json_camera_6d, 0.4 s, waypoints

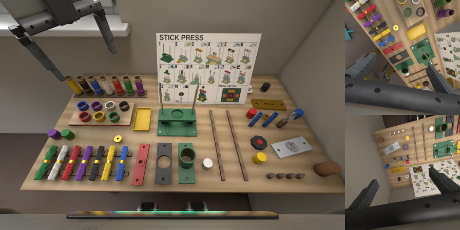R 378 -209 118, 0 57 82, -100 0 0, 110. L -179 -116 294, 7 59 80, 68 -62 40, 110. Base. Head 0 55. Camera 537, 0 -57 -82
{"right": {"position": [0.378, -0.209, 0.118], "rotation": [0.000, 0.820, -0.573, -1.000, -0.001, -0.001], "gripper": 0.110}, "left": {"position": [-0.179, -0.116, 0.294], "rotation": [-0.733, -0.513, 0.447, 0.676, -0.622, 0.396], "gripper": 0.110}, "base": [0.000, 0.000, 0.000], "head": [0.001, 0.961]}

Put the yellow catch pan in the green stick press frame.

{"right": {"position": [0.378, -0.208, 0.117], "rotation": [-0.001, 0.820, -0.573, -1.000, -0.001, 0.000], "gripper": 0.110}, "left": {"position": [-0.245, -0.076, 0.319], "rotation": [-0.910, -0.330, 0.253, 0.415, -0.750, 0.515], "gripper": 0.110}, "base": [-0.001, 0.000, 0.000], "head": [0.000, 0.961]}
